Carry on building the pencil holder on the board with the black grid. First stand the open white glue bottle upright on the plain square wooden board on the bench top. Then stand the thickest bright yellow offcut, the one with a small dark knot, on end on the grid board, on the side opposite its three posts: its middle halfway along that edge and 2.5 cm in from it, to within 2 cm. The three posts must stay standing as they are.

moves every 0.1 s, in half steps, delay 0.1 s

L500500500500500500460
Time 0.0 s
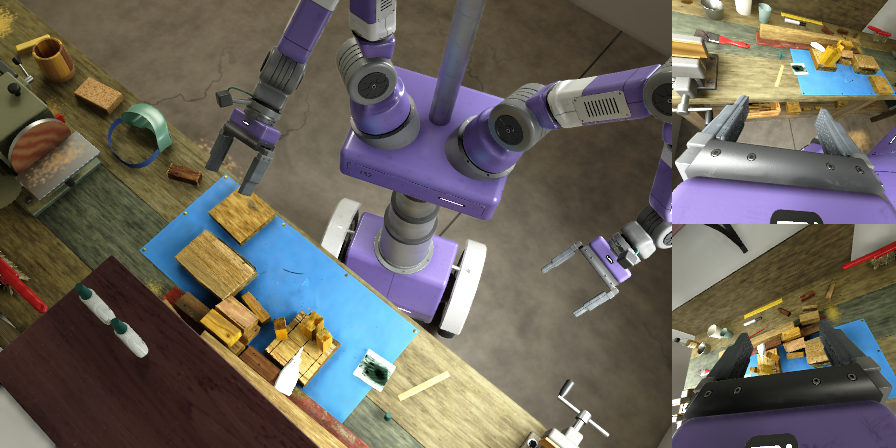C563 R451760403455556430430527567094e518682488 L617799363426554460446488583094e643700415

L489500498500500500460
L470502495498502499460
L443504490492506493500
L418508484483512486460
L405510484474522475460
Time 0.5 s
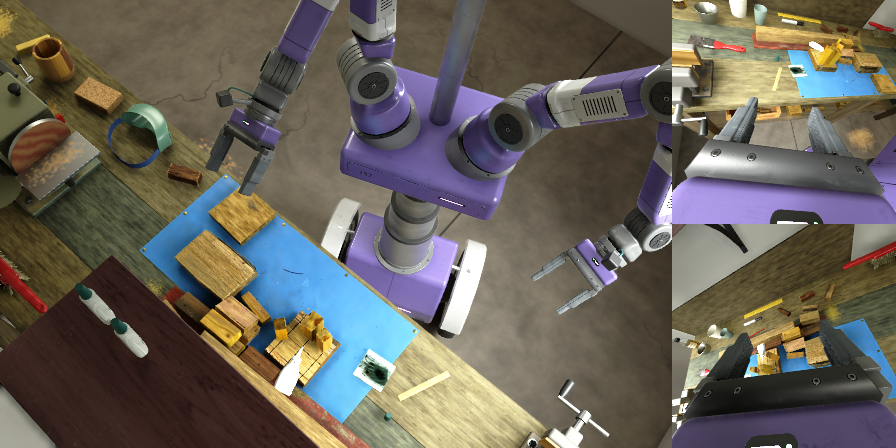C563 R451760403455555430430527567094e518682488 L608800361427555461449493586063e642700415

L405512484467528468472
L408514484464532466500
L412516485464536466500
L414516483465538464500
L412516485465538464500
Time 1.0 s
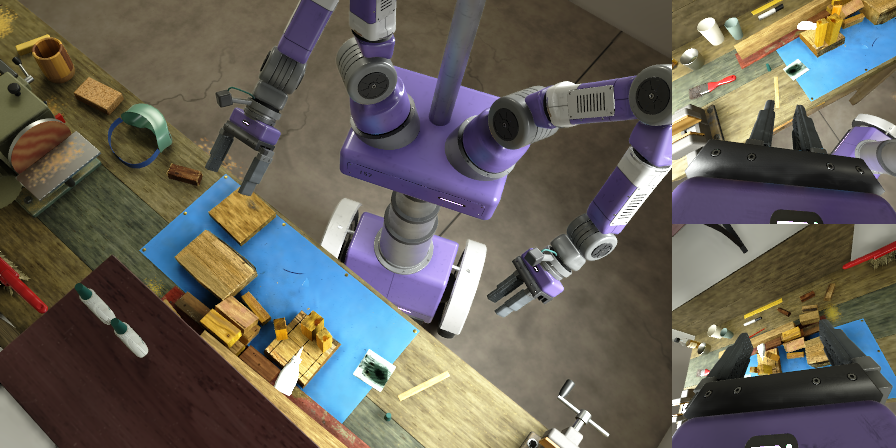C563 R451760403455555430430527567094e518682488 L582804356434565462480533592028e636699410

L412516485466538465500
L412518485468540467500
L412518485468542467500
L414520486469544465500
L414520483469544465500
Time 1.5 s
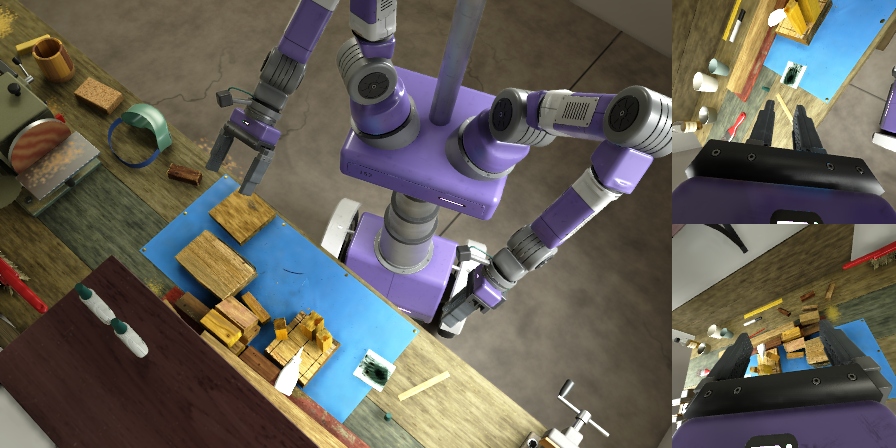C563 R451760403455555430430527567094e518682488 L558809352443574465528558577028e624701398

L414520483471544467500
L412518485472546468500
L412520485474548466500
L412522485475548468500
L412522485477548469500
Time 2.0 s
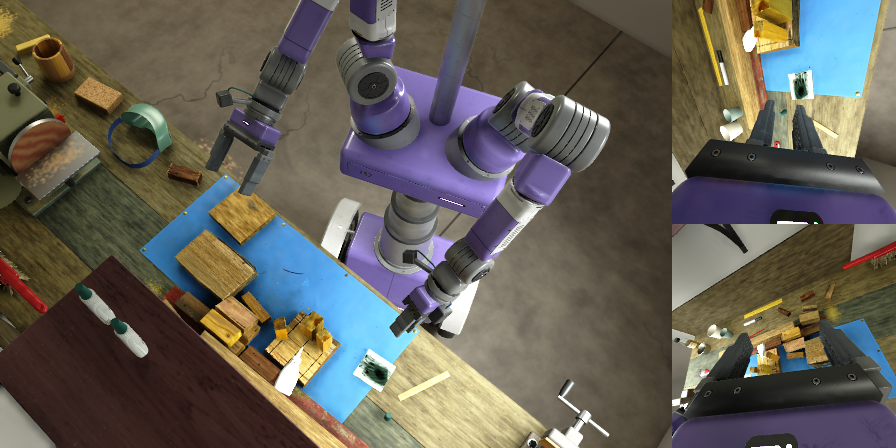C563 R451760403455555430430527567094e518682488 L535815347454583468573556538028e593701392

L414524486479548469500
L414524486479550469500
L415526485481550470500
L414528486484550470500
L411532484487546473500
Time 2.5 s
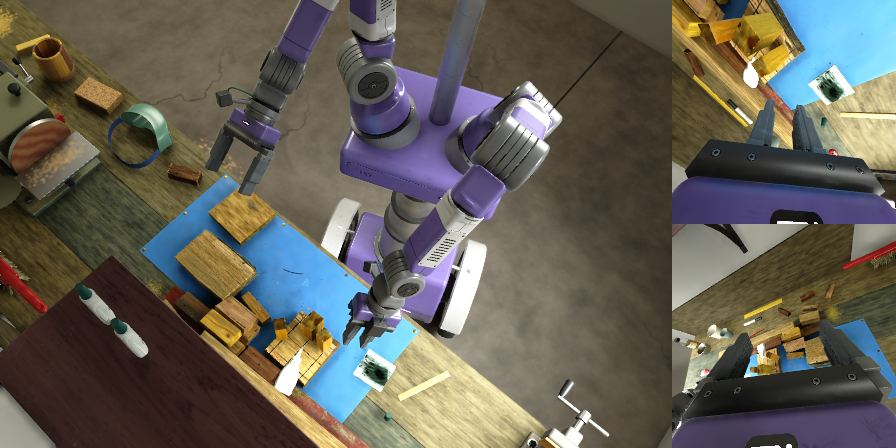C563 R451760403455555430430527567094e518682488 L511822343465589471594533489028e572711389

L402536481490540478500e448584471
L408538484495526485500e443584483
L421536487497512492500
L444528488
L466520494
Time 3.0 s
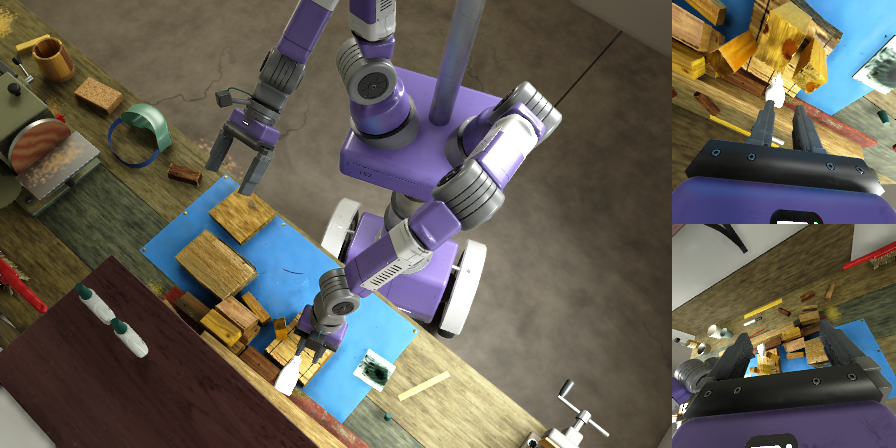C563 R451760403455556430430527567094e518682488 L487832338473593474591516463028e559733382

L483512496
L491506498
hold
hold
L500502500
L496518499
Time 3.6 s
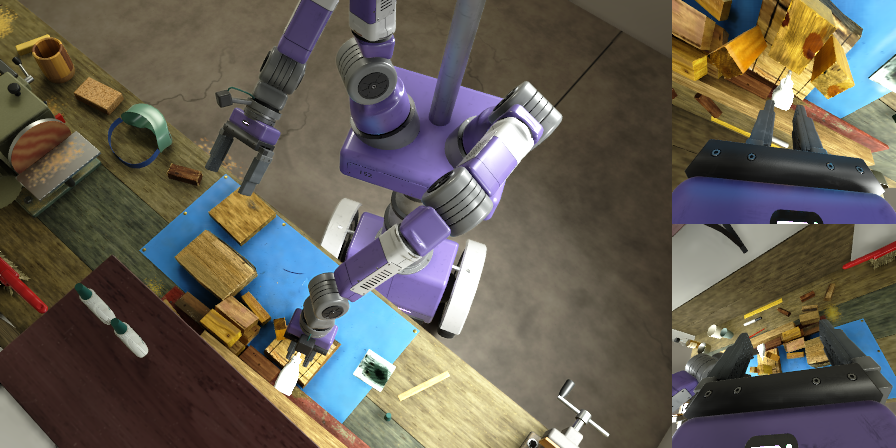C563 R451760403455555430430527567094e518682488 L484834337473593474591517463028e555739382

L493536499503502500500
L493542502
L493540502
L493534502
L496526502
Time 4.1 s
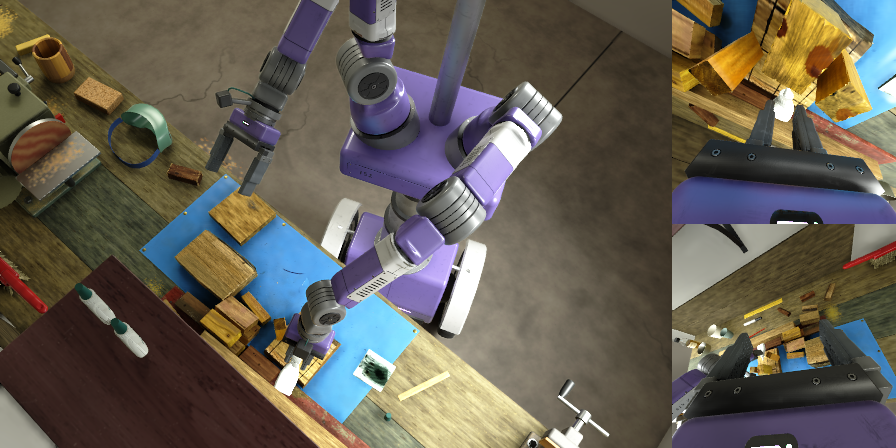C563 R451760403455556430430527567094e518682488 L482843338472593475591517462028e553746381

L499514502
hold
hold
L500500500500500500495
hold
L500500500
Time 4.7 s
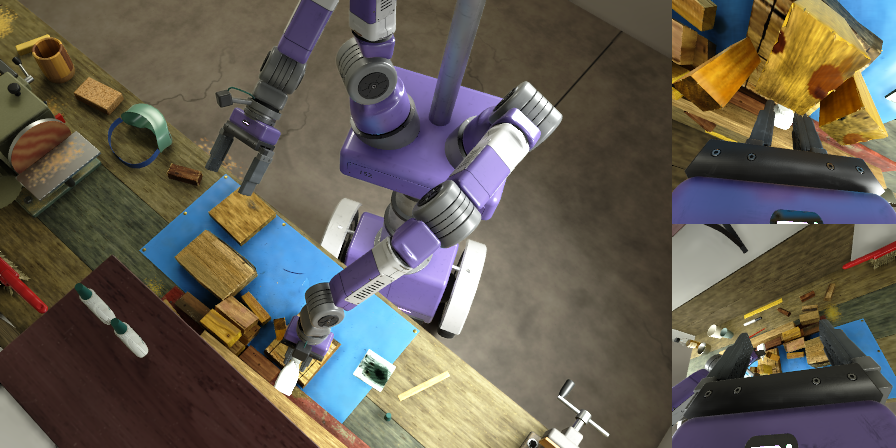C563 R451760403455555430430527567094e518682488 L482846338472593475591517462028e552749381

hold
L500500500500500500495
L500500500500500500495
L500500500500500500495
hold
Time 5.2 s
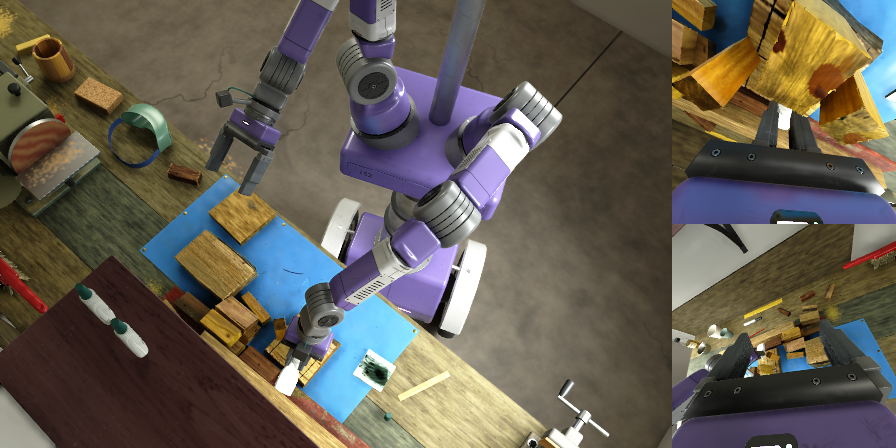C563 R451760403455555430430527567094e518682488 L482846338472593475591517462019e552749381

L500496500
L500480500500500500495
L500460500
L500438503e509454505
L498422511503498500500e509442511
L491410532509492505504
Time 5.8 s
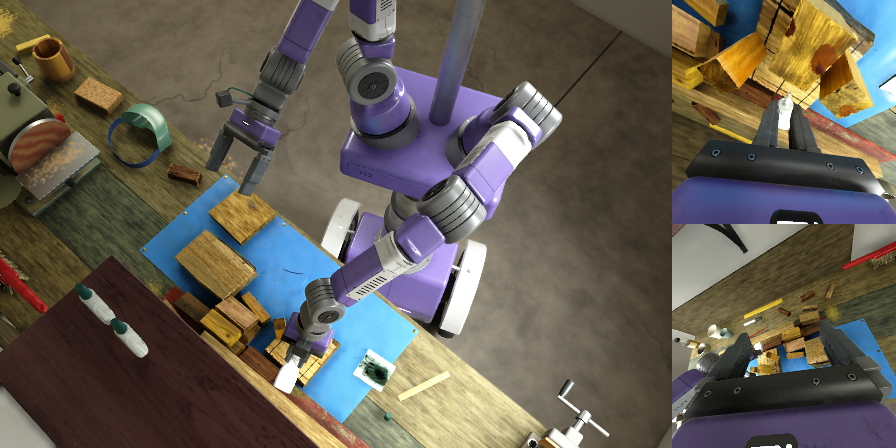C563 R451760403455555430430527567094e518682488 L482838338472593475591517462019e554743381

L481410555516484512500
L475424574525478517500
L472444581534472519500
L468462586537470519500
L467472590538468517500e515492495
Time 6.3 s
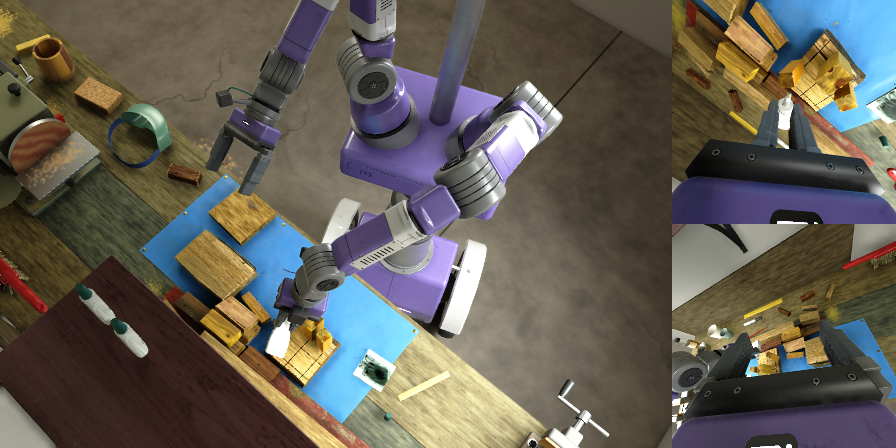C563 R451760403455555430430527567094e518682488 L476817354464593487593533483019e559727384

L466482595539470516500e515504489
L466488595541470514500e510512488
L464494596542470513500e503518487
L463498595543472511500e498520490
L464502593545472510500e492526491
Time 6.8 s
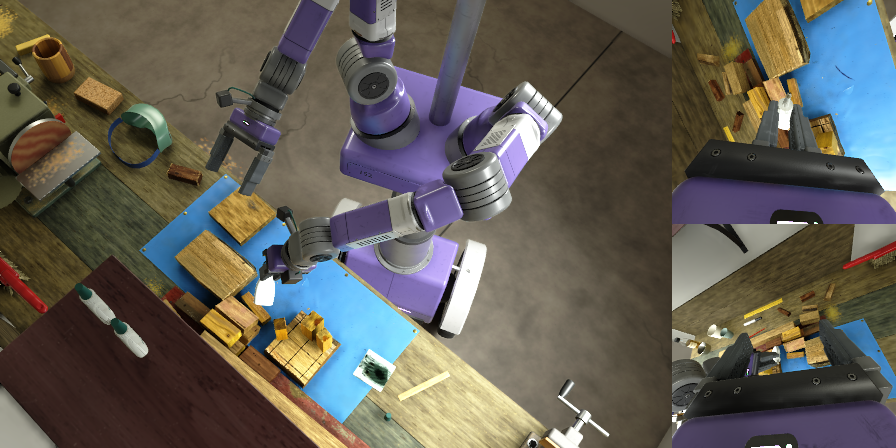C563 R451760403455555430430527567094e518682488 L466812379452587508586545525019e562728383

L464506596544474507500e489534491
L466510595544474504500e485544490
L466514595546476502500
L465518592547476501500
L465522592548478499500e476560497
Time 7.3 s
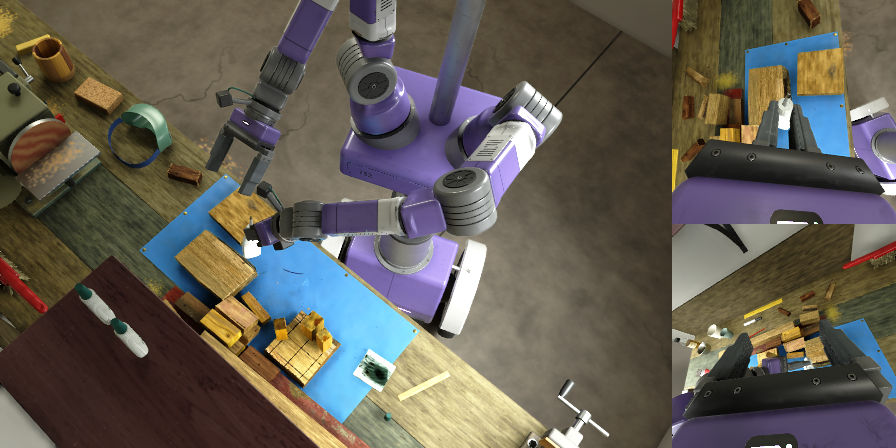C563 R451760403455556430430527567094e518682488 L456814405442576530572531562019e558738381

L467530593547480498500e476576497
L468538589542482497500
L471544579528488498500
L476546564514494499500
L487542539506498500500
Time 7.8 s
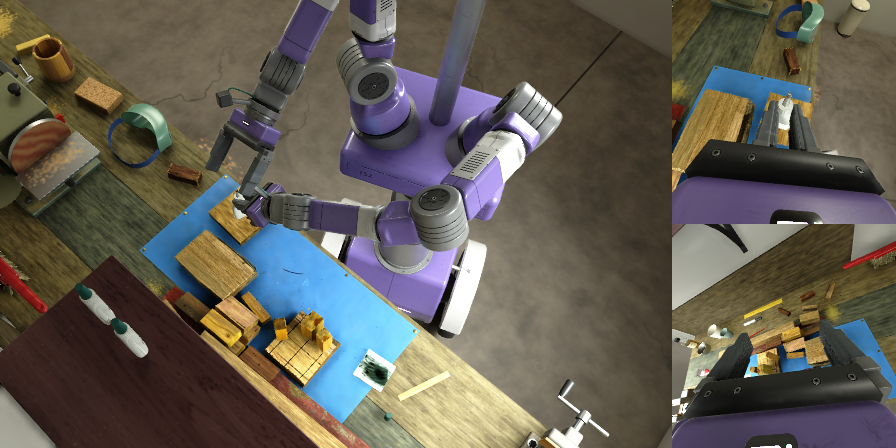C563 R451760403455556430430527567094e518682488 L447823429436561546560502580019e549755382

L496530517
L499516502
L500508500
hold
hold
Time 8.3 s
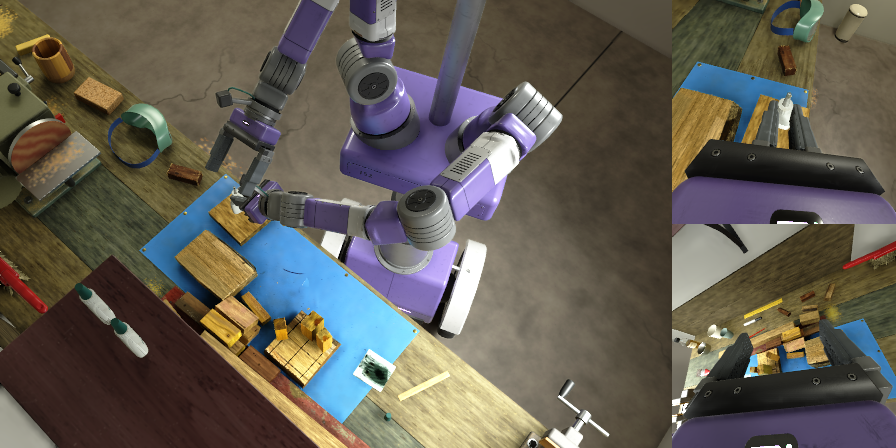C563 R451760403455555430430527567094e518682488 L445830435436560547559500581019e546761385

hold
L503510500502500501500
L503522500
L503524500500502503500
L500518500
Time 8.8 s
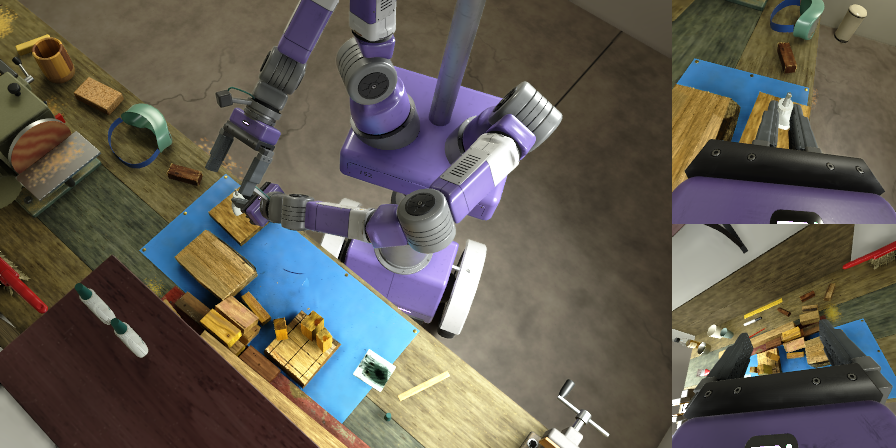C563 R451760403455556430430527567094e518682488 L445833435435560548559500581019e546763385

L500508500500500500500
hold
hold
L500502500
L500502500500500500533
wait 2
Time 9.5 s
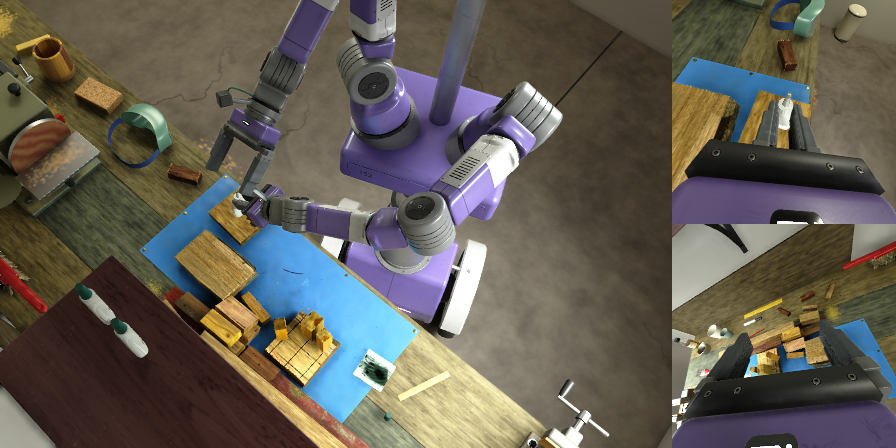C563 R451760403455555430430527567094e518682488 L445835435435559548560500580019e546766385

hold
hold
hold
hold
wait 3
L514488491
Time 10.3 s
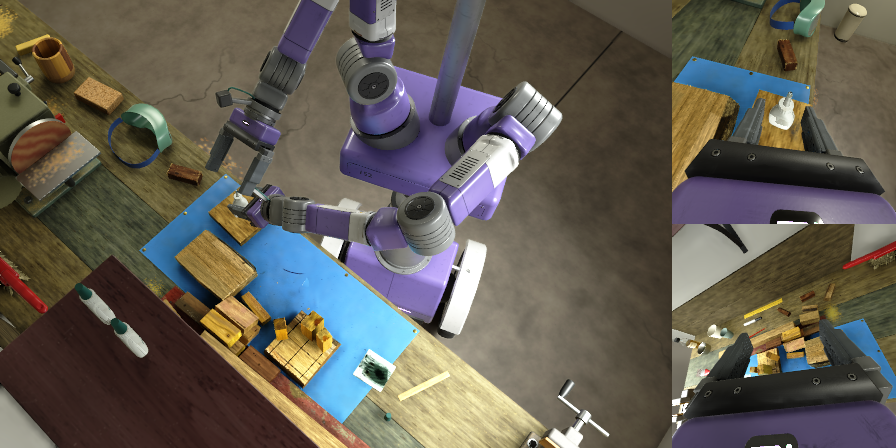C563 R451760403455555430430527567094e518682488 L445835435435559548560500580052e546766385

R498500499498500499500 L527476478
R492506485494500492500 L542466457500496500500
R482514469489500485500 L554462441500492503500
R471534448486500477500 L557462428500484506500
R466556436485500471500 L558464421501476508500
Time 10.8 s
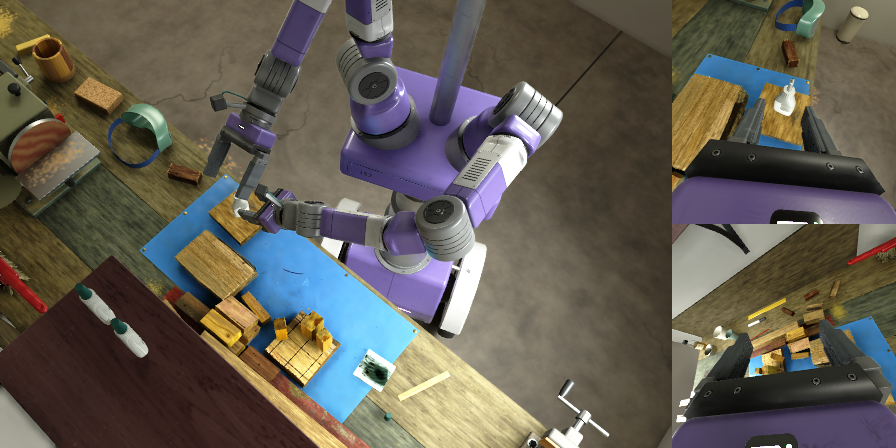C563 R449761399458555428432534565094e512682486 L454828426433559546557501582052e555758378

R467578431490502472500 L558466418502472510500
R471592433494502476500 L558468418502472510500
R479602439503502481500 L558468418502472510500e579464476
R489610445509502487500e405560426 L558466418502474510500e583476477
R499616449515500495500e442552399 L558466415502474513500
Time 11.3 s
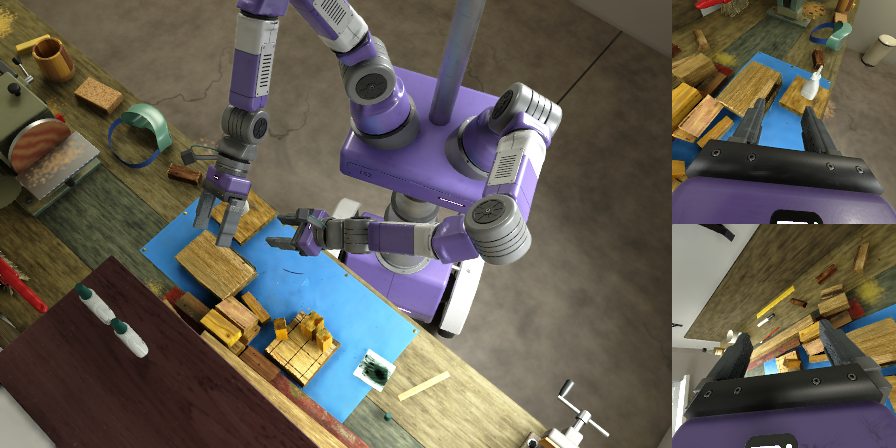C563 R441783382470559425444553563094e475694474 L471818404419552527534504594052e576743370

R504618453518498500500e466550383 L559466414502474513500
R503618460520498507500e491548370 L559466416502474513500
R502618464524496515500e517550358 L557468419504474514500
R502614464527492524500e545556348 L553472427504480511500
R502606464528488532500e574562345 L547474437502488507500
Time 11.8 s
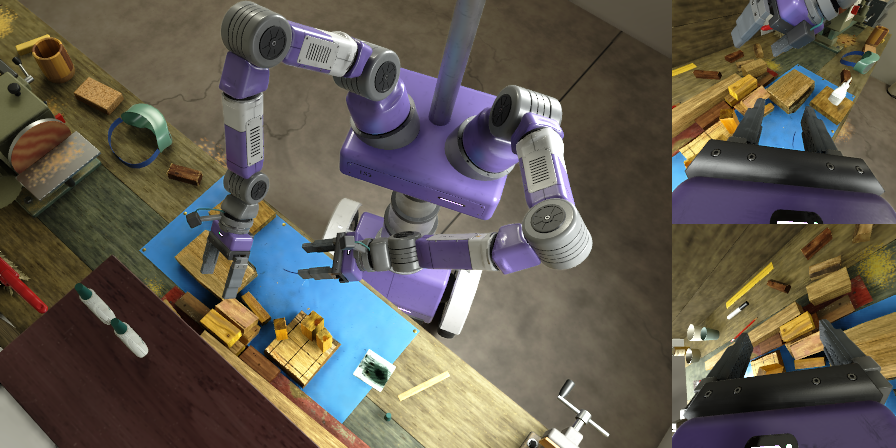C563 R441816369470570435441540571094e468708442 L487809382409541506509504600052e600740367

R499582465525484538500e592564360 L532482457502494504500
R495556466520484538500e598562387 L521490476500496503500
R494530473513488530500e580546424 L509494489
R496512480509492521500e555530455
R498504490504496511500e534516476
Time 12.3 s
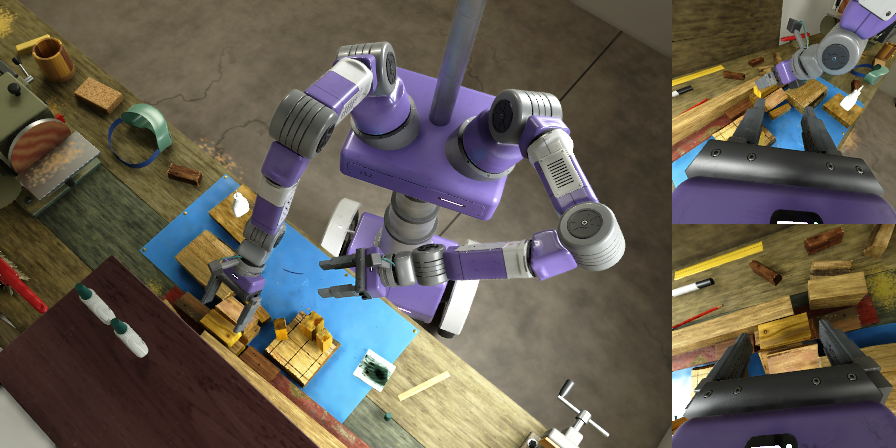C563 R441836360456571445425505566094e489724410 L496805371407537500502504600052e613742368

R500502497502498504500e520508489
R500500500e510504495 L500500500
hold
hold
hold
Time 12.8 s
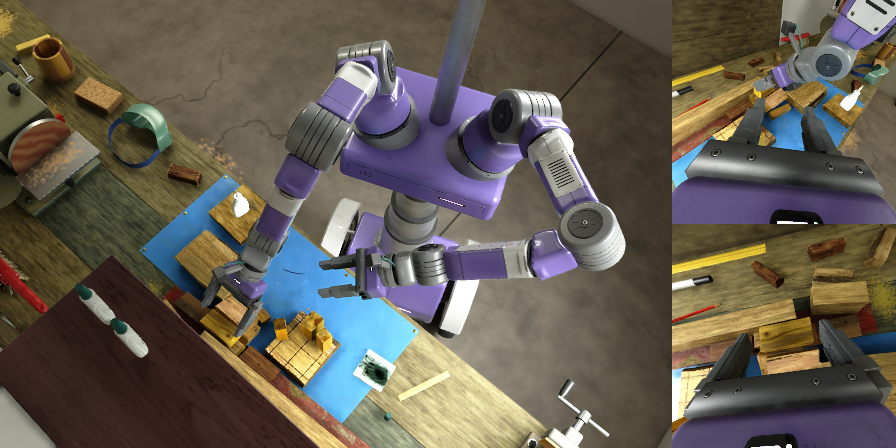C563 R441836359453570445424500565094e495727406 L496805371407537500502504600052e613742368

R498514496e508516488
R495526493e516532479
R494532489e517538478
R492532491e514538481
R492526491e512534484
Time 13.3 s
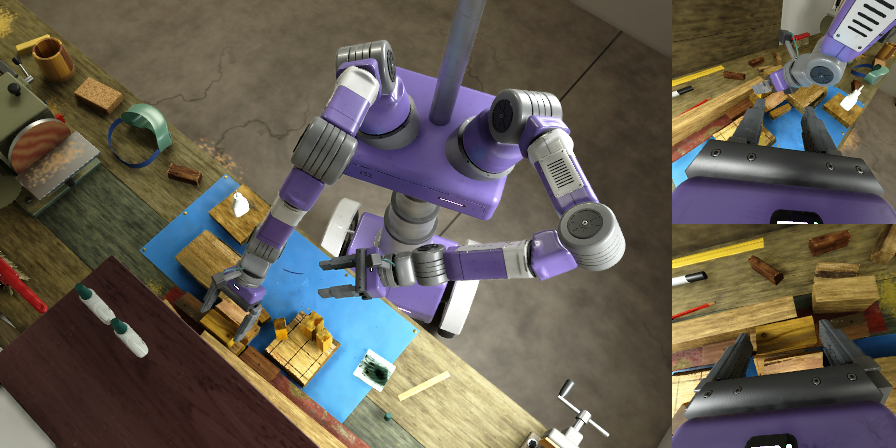C563 R440842357453570445424500565094e497732403 L496805371407537500502504600052e613742367

R495522493
R498512496
R498504499
hold
hold
R500500500500502500492
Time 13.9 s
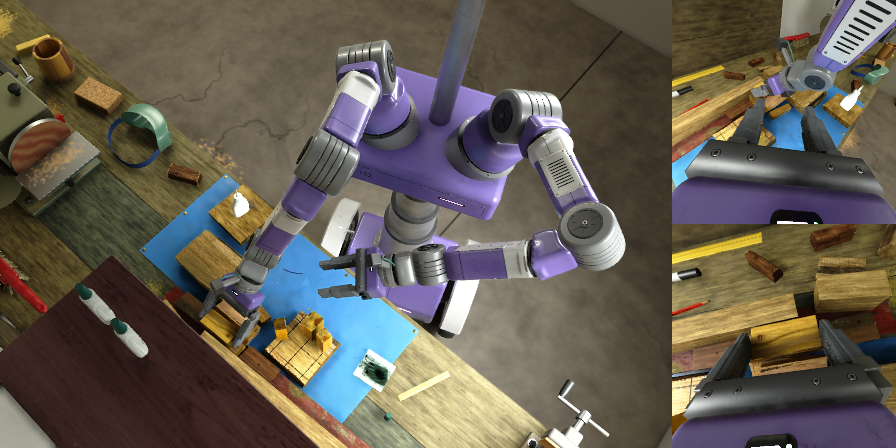C563 R439845356453570445424500565094e498738400 L496805371407537500502504600052e613742368

hold
R500500500500500500500
hold
R500500500500500500492
hold
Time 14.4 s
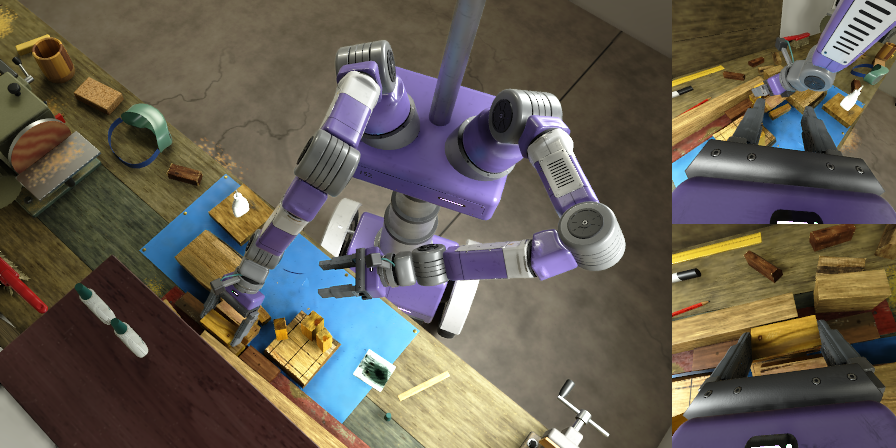C563 R439845356453570445424500565087e499738400 L496805371407537500502504600052e613742368

R500498500500500500492
R500482500
R502462501
R513444503495496493500
R524436505491490486500
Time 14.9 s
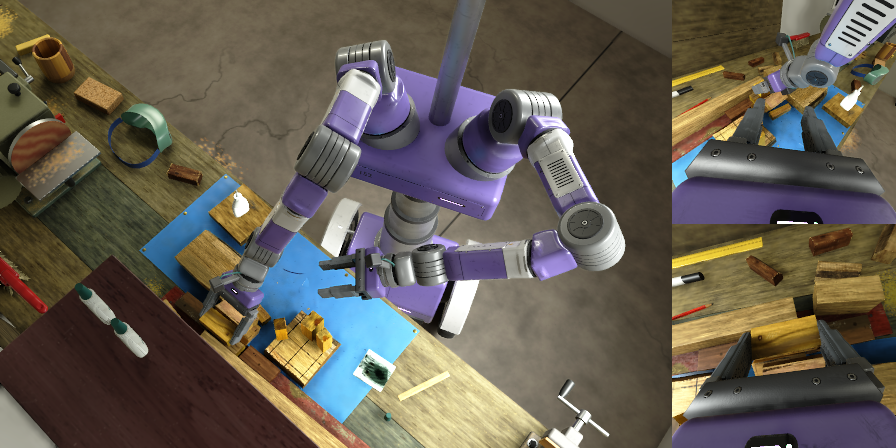C563 R439841356453569445424500565086e499734402 L496805371407537500502504600052e613742368

R532446506486484477500
R537460509484480470500
R540468509481480467500
R543470508481478467500
R547472509482478466500
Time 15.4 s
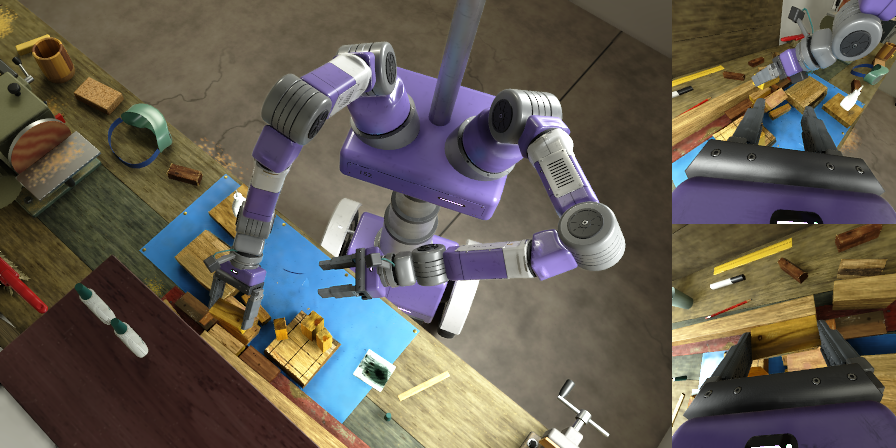C563 R448828358477569432419525553086e483718417 L496805371407537500502504600052e613742367

R549472511483478464500
R549474514483478464500
R549476514485476466500
R549478514486476464500
R551480515488476465500
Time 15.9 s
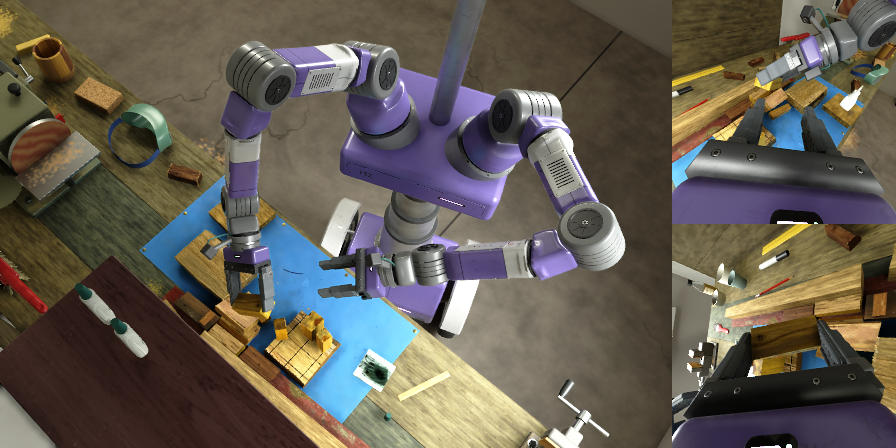C563 R461821362514560421424557530086e468716431 L496805371407537500502504600052e613742368

R551480518488476465500
R551482518489478464500
R551484518491478468500
R548486518492480472500
R539490516494486482500
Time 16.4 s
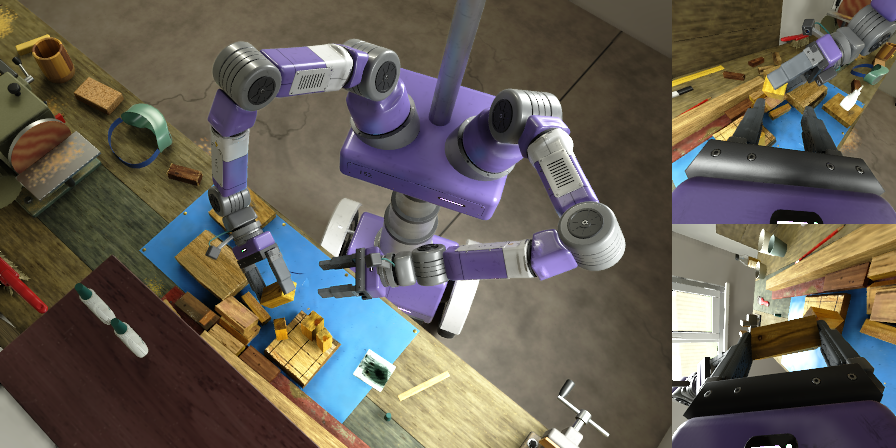C563 R475816366547541422442581508086e462721434 L496805371407537500502504600052e613742368

R528494511498494490500
R516498506
R507500501498498499500
hold
R500500500
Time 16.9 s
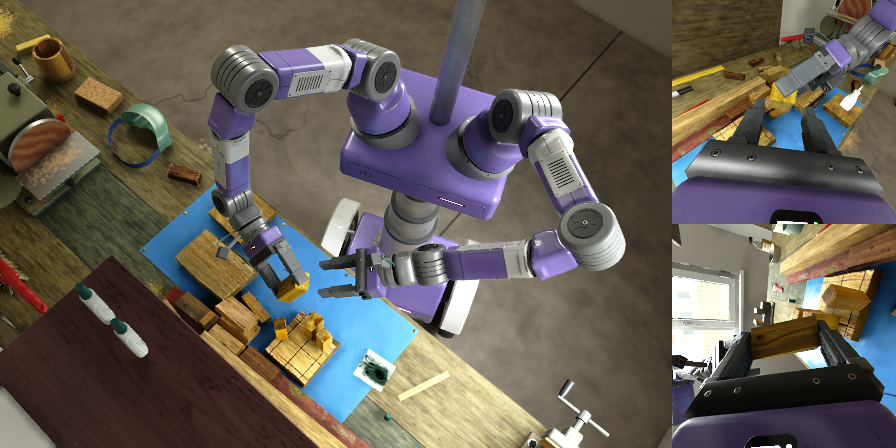C563 R481814369556535425450587502086e461723434 L496805371407537500502504600052e613742368

hold
hold
L484508500501502498500
L467514498503504497500
L459516499
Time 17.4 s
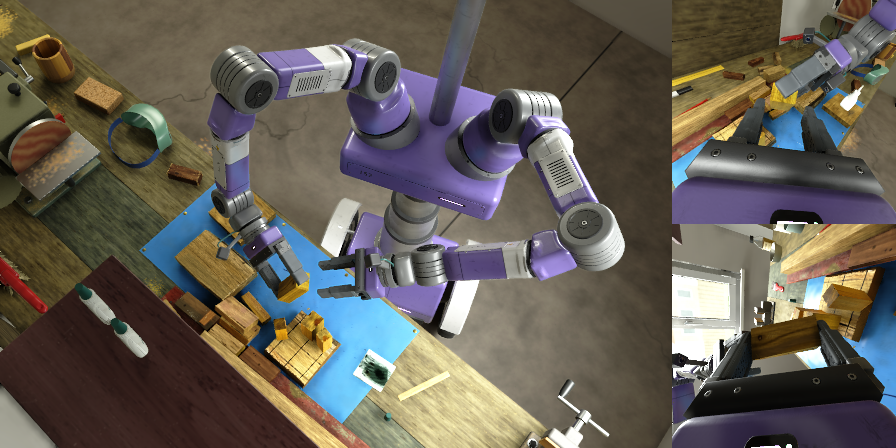C563 R481814369557534425450587502086e461723434 L495805371407538501503504600052e612743367

L459516501
L465514504
L473512503
L484506500
hold
